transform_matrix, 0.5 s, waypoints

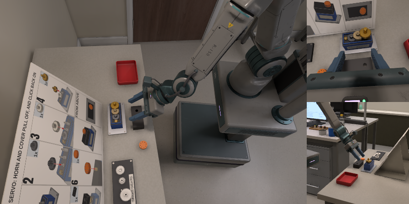R 550 215 72, 71 11 -69, 16 -99 0, 63. Camera 512 528 688, -5 -50 -87, -99 -5 9
matrix: 0.685 0.158 0.711 0.550 0.111 -0.987 0.112 0.215 0.720 0.002 -0.694 0.072; gripper: 0.063

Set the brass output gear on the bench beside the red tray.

matrix: 0.695 -0.005 0.719 0.612 -0.003 -1.000 -0.005 0.203 0.719 0.001 -0.695 0.112; gripper: 0.040
